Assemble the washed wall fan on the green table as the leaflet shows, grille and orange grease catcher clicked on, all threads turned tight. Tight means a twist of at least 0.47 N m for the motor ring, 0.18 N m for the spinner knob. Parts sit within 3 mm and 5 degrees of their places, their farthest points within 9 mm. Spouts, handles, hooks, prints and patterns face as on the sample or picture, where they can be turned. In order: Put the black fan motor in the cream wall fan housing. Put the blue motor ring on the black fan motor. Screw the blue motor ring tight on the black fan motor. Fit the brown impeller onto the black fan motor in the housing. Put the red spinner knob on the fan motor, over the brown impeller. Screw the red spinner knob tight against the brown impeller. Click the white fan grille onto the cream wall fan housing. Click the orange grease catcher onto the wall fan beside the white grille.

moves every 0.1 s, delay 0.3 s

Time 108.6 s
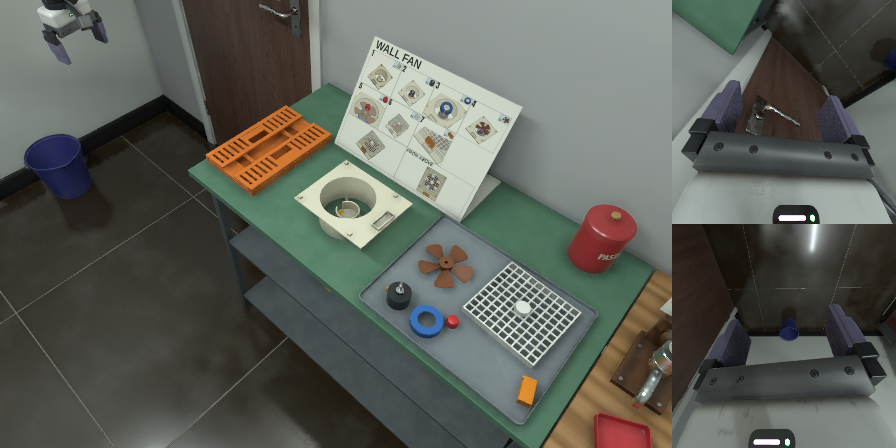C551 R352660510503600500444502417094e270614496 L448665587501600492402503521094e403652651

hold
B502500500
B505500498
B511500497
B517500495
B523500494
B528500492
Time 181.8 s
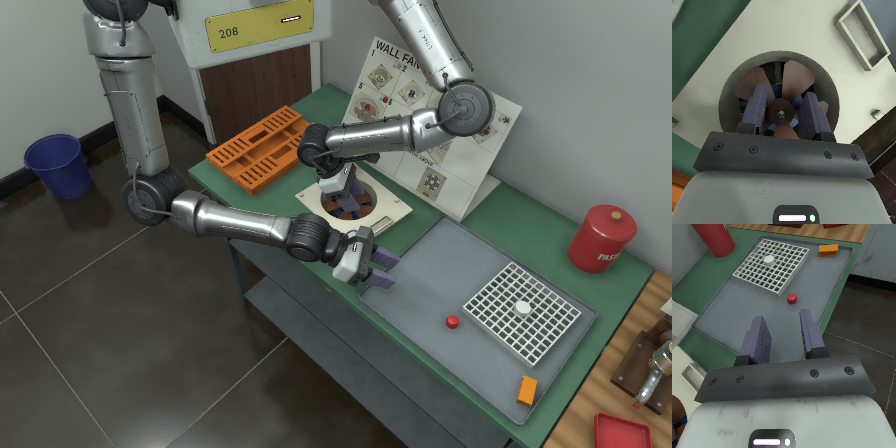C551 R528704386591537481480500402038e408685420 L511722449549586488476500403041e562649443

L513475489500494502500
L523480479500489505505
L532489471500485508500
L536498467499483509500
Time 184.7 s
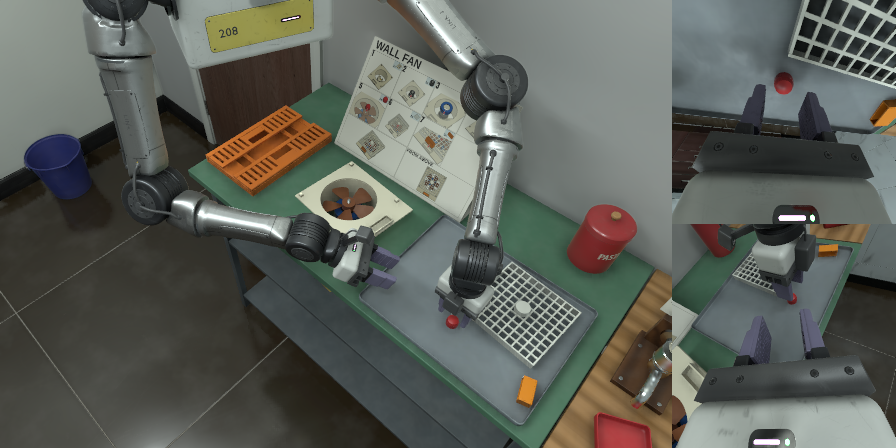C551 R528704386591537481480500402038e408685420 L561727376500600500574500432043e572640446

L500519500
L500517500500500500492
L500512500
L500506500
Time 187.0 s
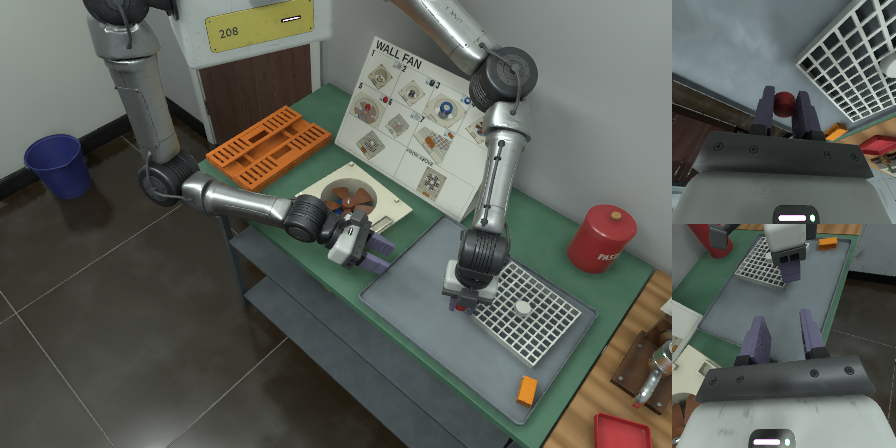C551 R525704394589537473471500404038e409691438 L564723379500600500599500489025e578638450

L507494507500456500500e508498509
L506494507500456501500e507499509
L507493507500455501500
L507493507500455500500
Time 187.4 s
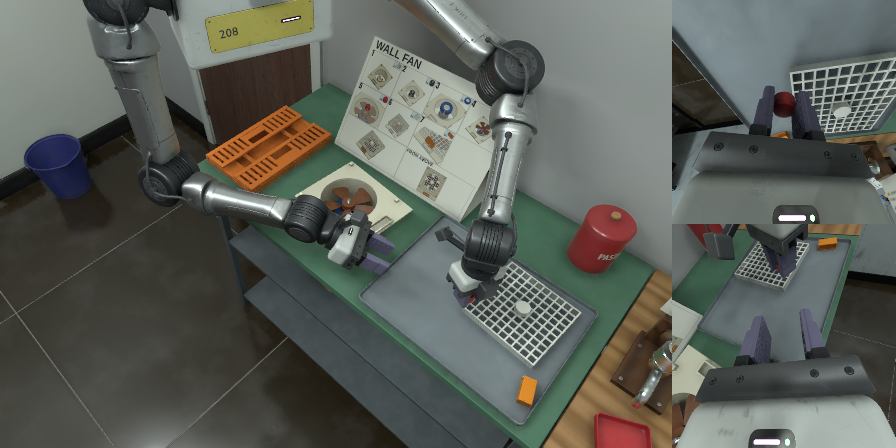C551 R525704394589537473471500404038e409691438 L567720382501600500589500546025e581637453

L507494508501456500500
L507494508500456500500
L507494507500458500500e507498509
L506494506500461500500e506497507
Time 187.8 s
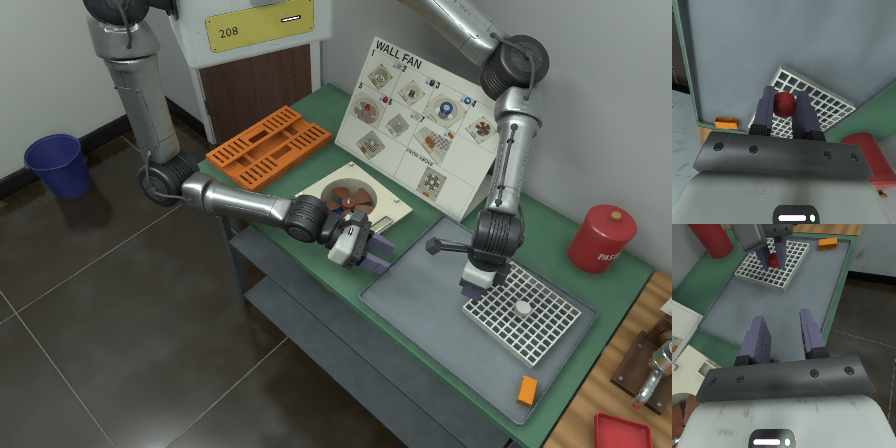C551 R525704394589537473471500404038e409691438 L570717385500600500541500591025e584637458

L504495504500470500500
L502497503500480500500
R500500500 L501499502500490500500
hold
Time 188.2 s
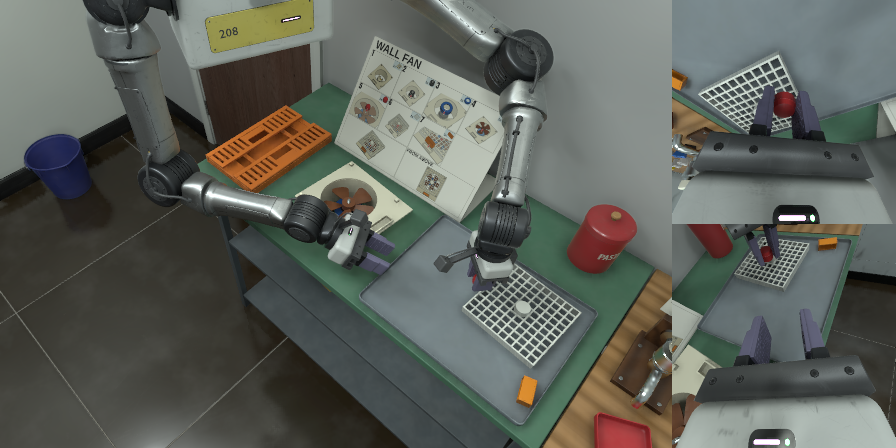C551 R525704394589537473471500404038e409691438 L573715388500600500483500599025e587637462

hold
hold
B498499500
B491496500
B482492500
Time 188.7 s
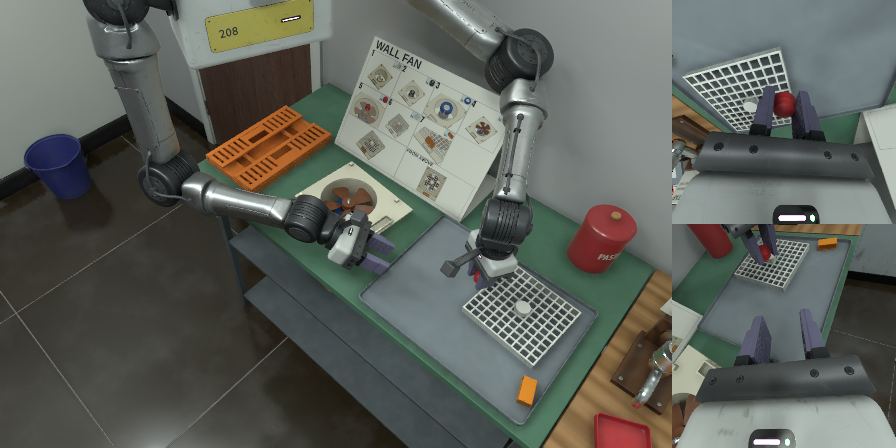C551 R525704394589537473471500404038e409691438 L573714389500600500470500595025e587637463

B472488500
B463484499
B455481499
B448479500
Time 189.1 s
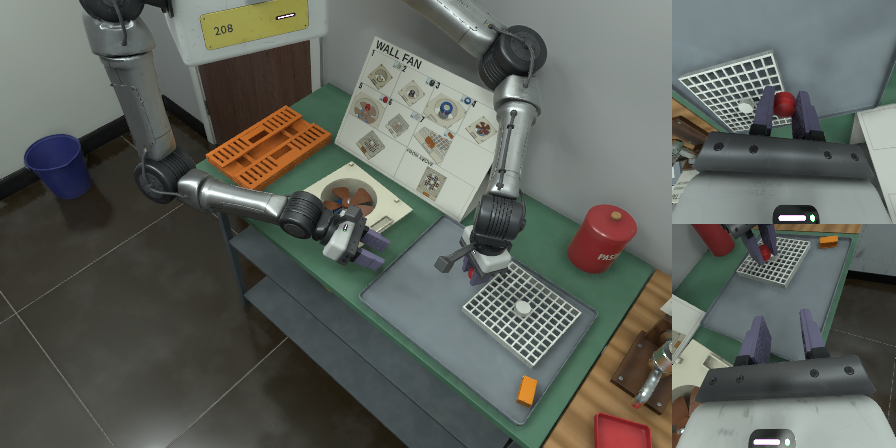C551 R522704397589537473471500404038e406691441 L569714392500600500470500596025e584637466

B444476500
B440474499
B438474499
B438473499
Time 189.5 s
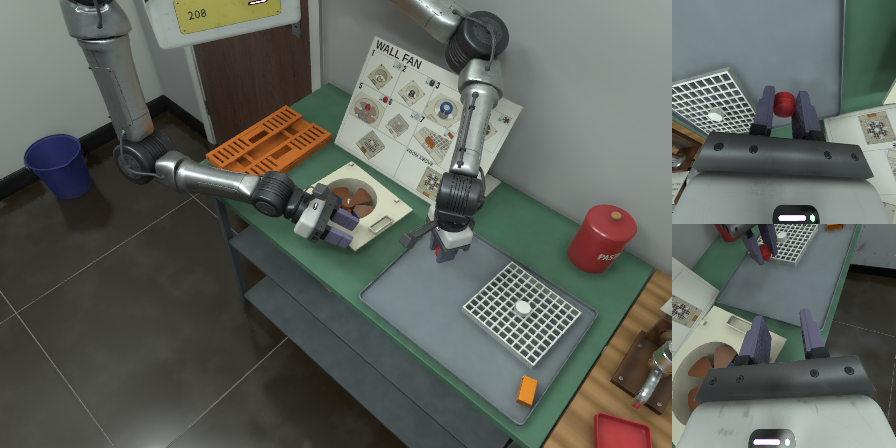C551 R506704413589537473471500404038e392691455 L553714407500600500471500596025e570637479

B440474499
B442475499
B446477500
B452479500
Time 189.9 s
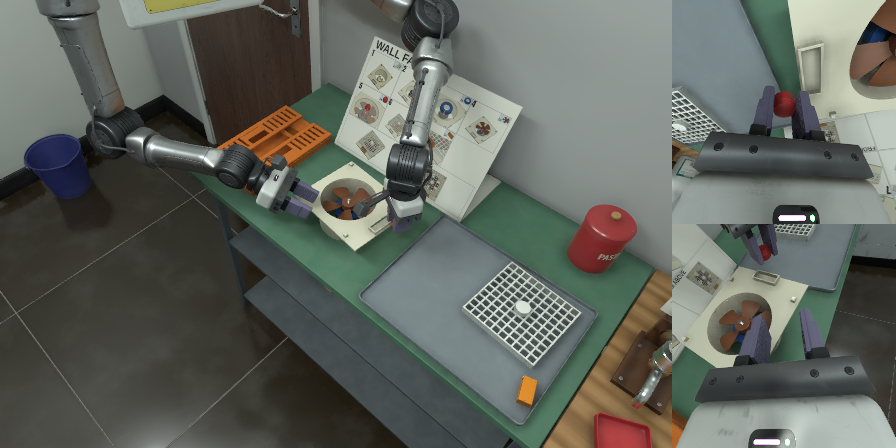C551 R484704432589538473471500404038e370691475 L531714427500600500471500596025e548637499

B459482500
B467486500
B476490500
B485494499
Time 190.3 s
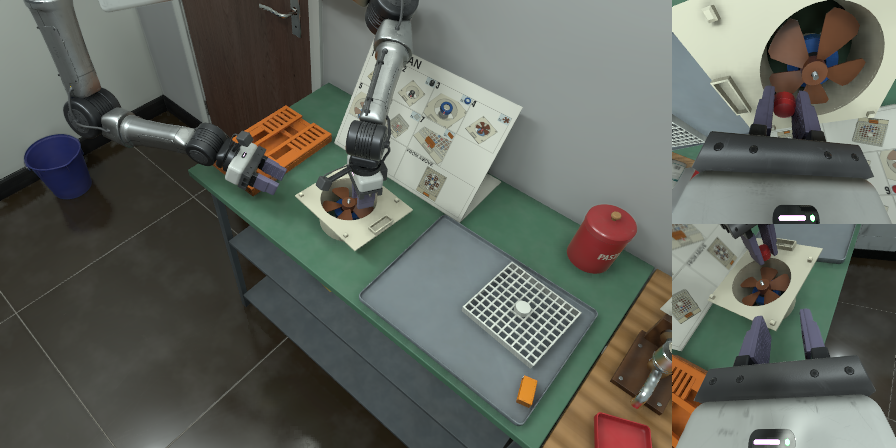C551 R463705451589538473471500404038e348691496 L511714445500600500471500596025e526637519

hold
hold
hold
hold
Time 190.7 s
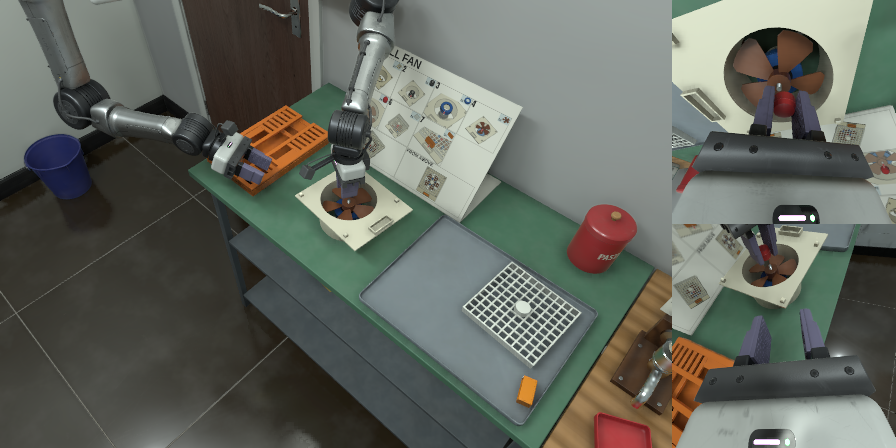C551 R458705456589538473471500404038e342691501 L505714451500600500471500596025e520637525

hold
hold
hold
R506508499e508500503 L501503499
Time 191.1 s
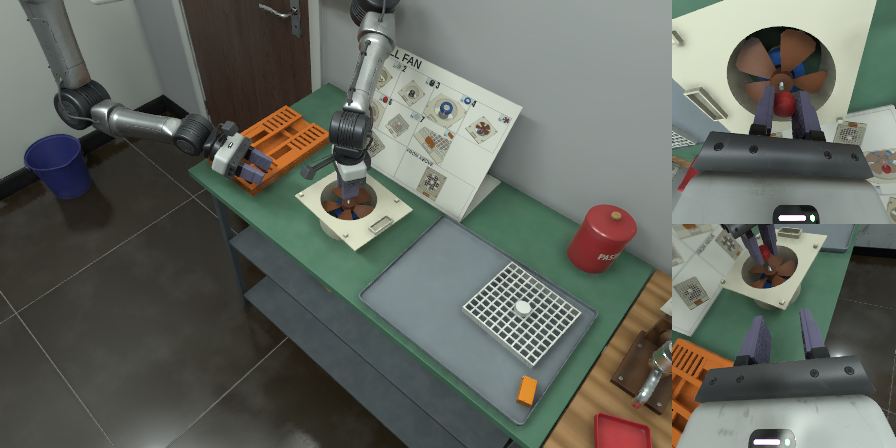C551 R458704456589537473471500404038e343691501 L506714450500600500471500596025e521637524

R513517498e517500507 L501505499
R522527497e526499507 L502506499
R527533496500499500500e530496498 L502506499
R529531496e530493489 L501505499
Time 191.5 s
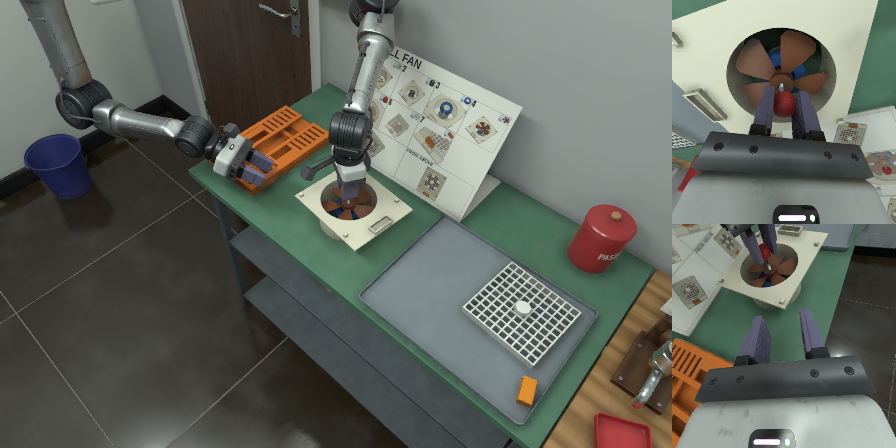C551 R461708455589537473471500404038e346691502 L506715450500600500471500596025e520637524

R528525496 L501503498
R524515497
R518506498 L500501500
R510501500
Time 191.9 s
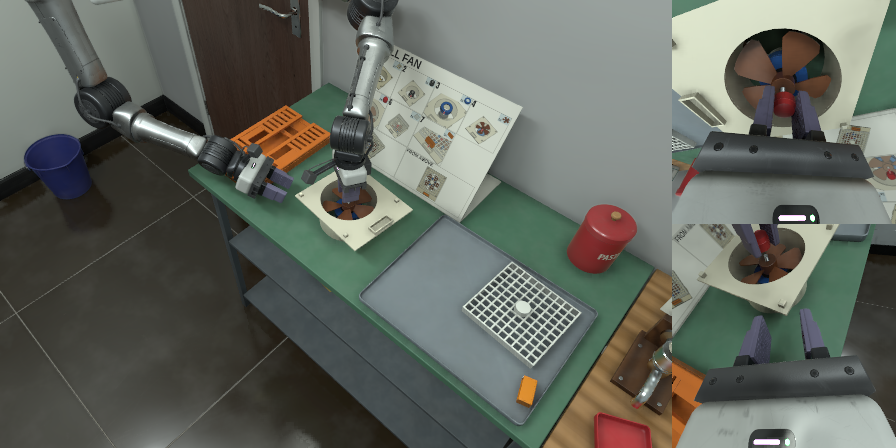C551 R472720454589537474472500404038e356689500 L507717450500600500471500596025e519638524

hold
hold
hold
hold
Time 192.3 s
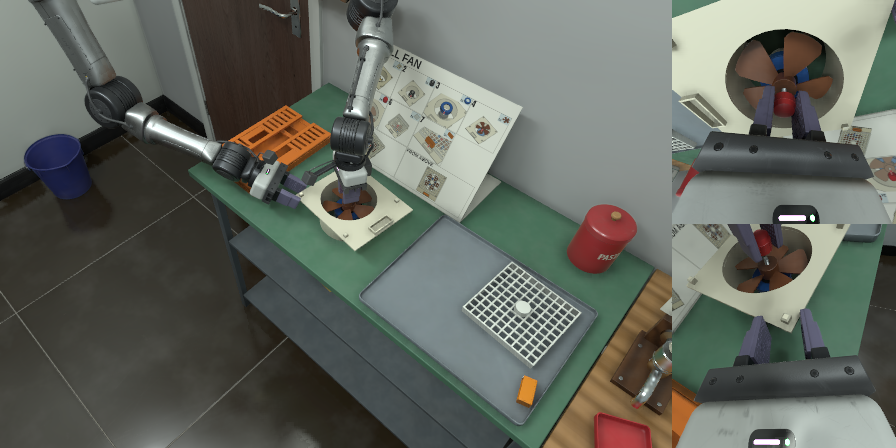C551 R478722453589537474472500404038e364686497 L507718449500600500471500596025e519639523

R500500500
L500501500
L501504500
L501508500
L500508500
L500506500
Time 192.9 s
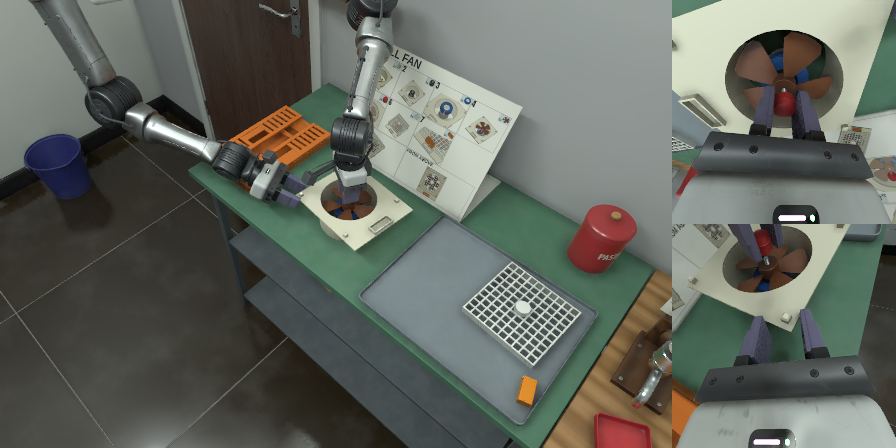C551 R478722453589537474472500404038e364686497 L507718449500600500471500596025e519639523

L501503500
hold
hold
L500500501
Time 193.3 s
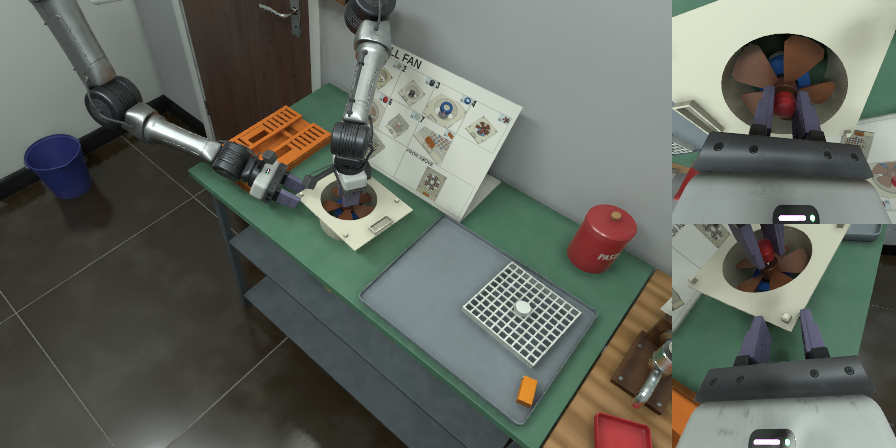C551 R478722453589537474472500404038e364686497 L507721449500600500471500596025e518640523

L500499501
L500498500
L500499499
L499501499
L499503500
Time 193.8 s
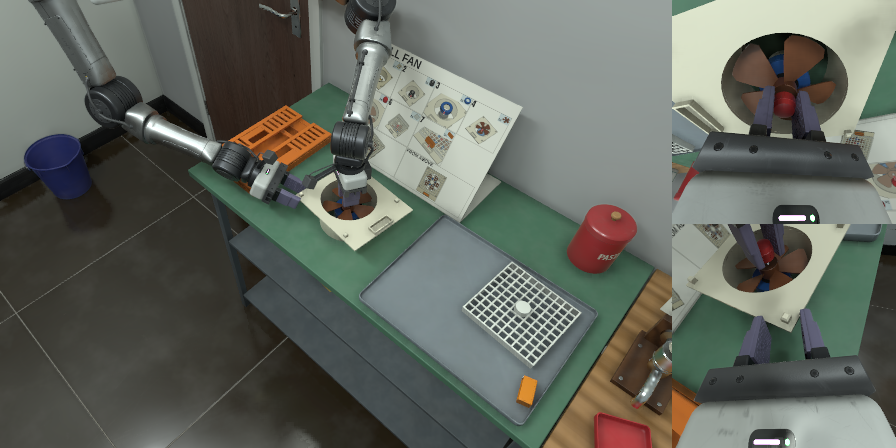C551 R478722453589537474472500404038e364686497 L507720450500600500471500596025e518640523

hold
L500502501
hold
hold
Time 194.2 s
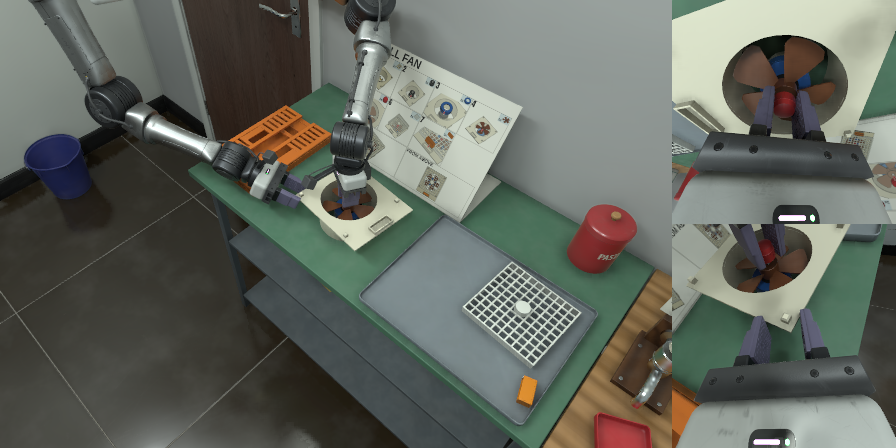C551 R478722453589537474472500404038e364686497 L507721449500600500471500596025e517640523

L500500501
L500499501
L501498500
L502499500
L502501500
L501503500
L500503500
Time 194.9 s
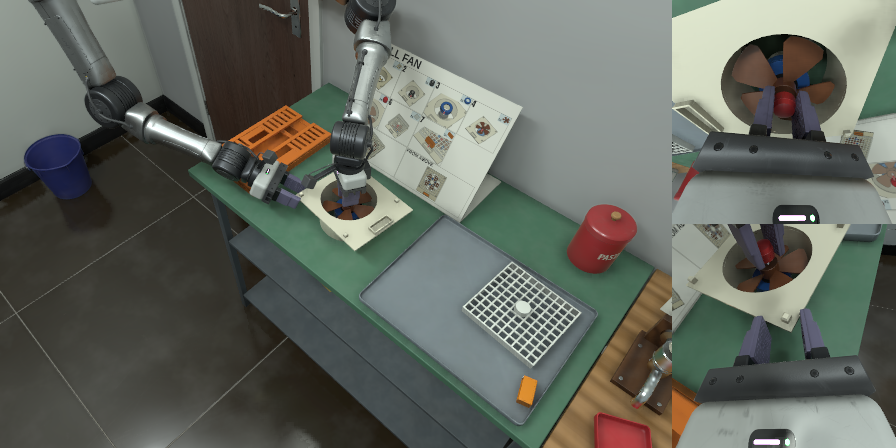C551 R478722453589537474472500404038e364686497 L507720449500600500471500596025e518640523

hold
hold
L500500500
L500499500
L499498500
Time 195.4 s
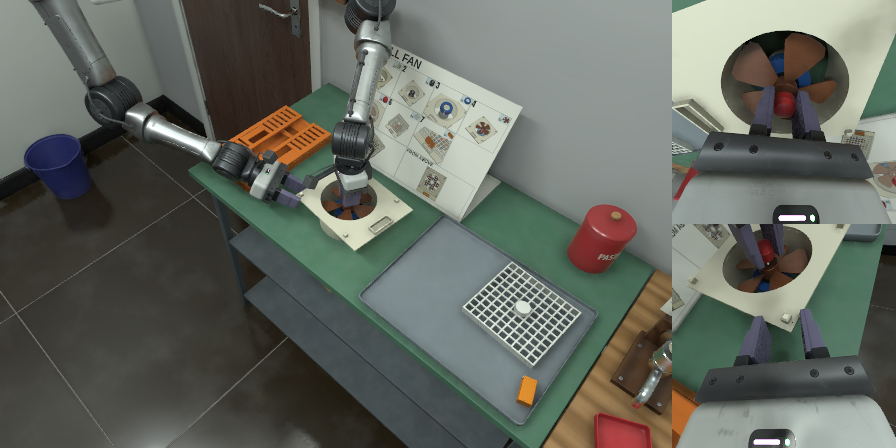C551 R478722453589537474472500404038e364686497 L507721450500600500471500596025e518640523

L499499500
L499501500
L500503501
hold
L500502500
hold
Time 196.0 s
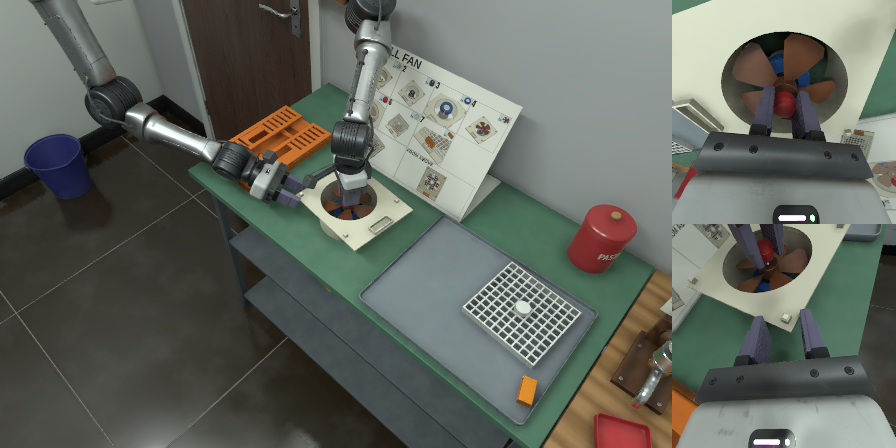C551 R478722453589537474472500404038e364686497 L507720450500600500471500596025e518640523

hold
L500501500
L500502500500504500500
L500503500500523500500
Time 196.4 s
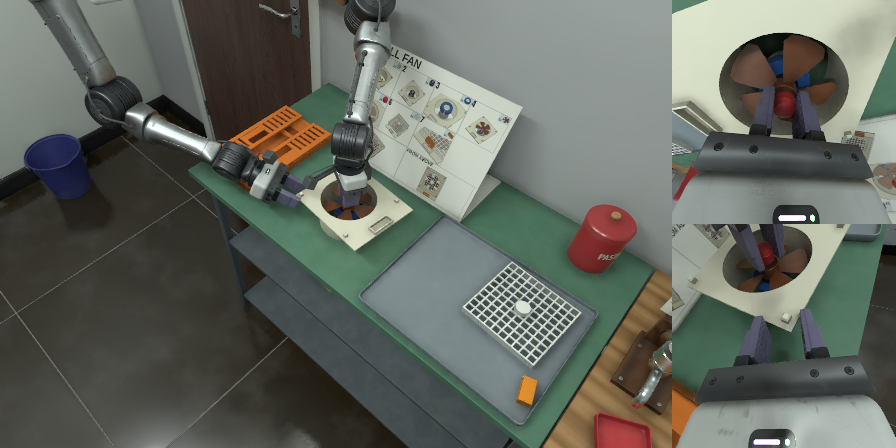C551 R478722453589537474472500404038e364686497 L507721450500600500471500596025e517641523

L499502500500543500500e501495497
L499501501500552500500
L499501501500554500500
L499501501500555500500
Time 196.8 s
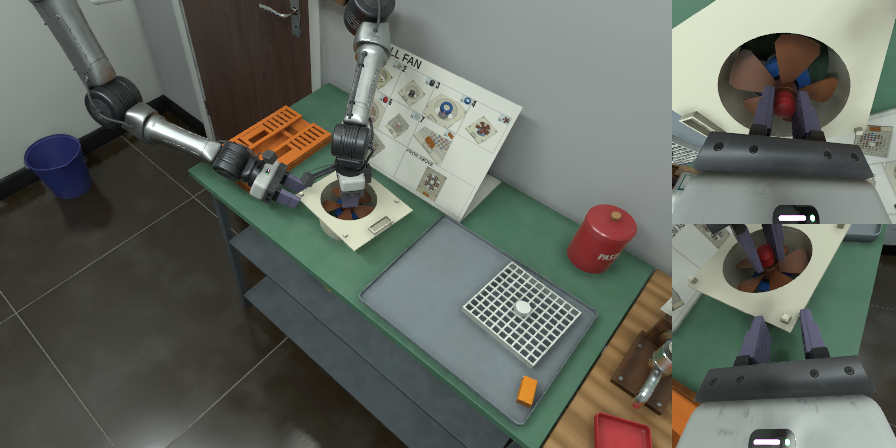C551 R478722453589537474472500404038e364686497 L507722450500600500494500600025e517641523

L499501501500555500500e501494497
L500501501500554500500
L500501501500554500500
L500501501500555500500
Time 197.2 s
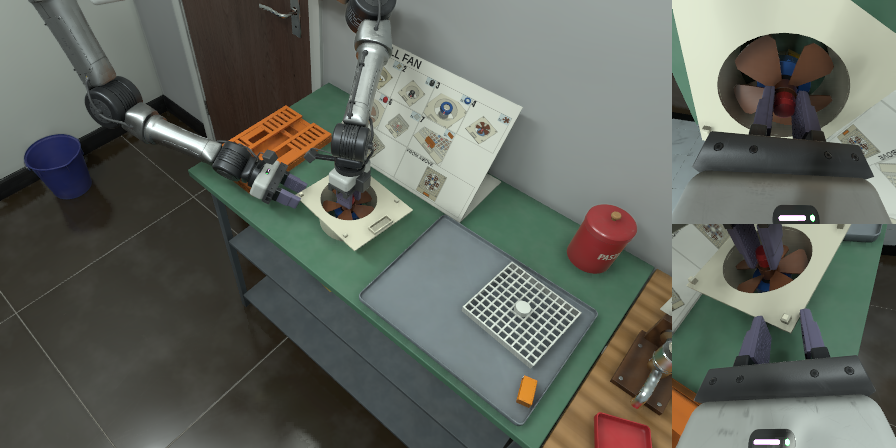C551 R478722453589537474472500404038e364687497 L507722450500600500568500573025e518639522

L500501501500552500500e501495498
L500501501500540500500
L500501501500526500500
L500501501500520500500
